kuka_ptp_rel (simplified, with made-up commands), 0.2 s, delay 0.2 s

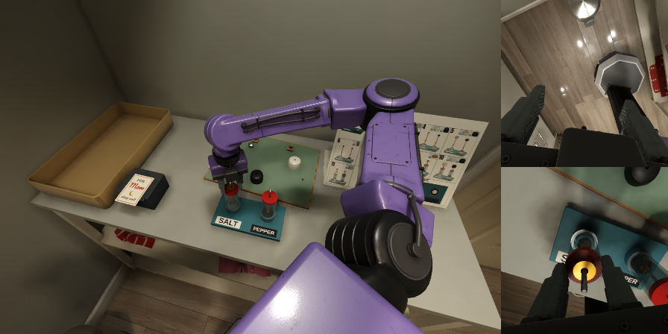R joints 115 68 58 122 -59 -93 -74, 424 -272 150, 0 0 -100, -45 -89 0, 41. L joints 170 -17 -49 100 51 -104 -17, 364 434 458, 0 0 -100, 0 -100 0, 94. Torso joints 830. Base. Head -43 50. Camera 106 -53 682, 47 -45 -76, -69 -73 0

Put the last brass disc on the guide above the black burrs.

R: PTP_REL {A1 3.76, A2 -0.11, A3 0.67, A4 -0.92, A5 5.24, A6 -4.15, A7 0.73}
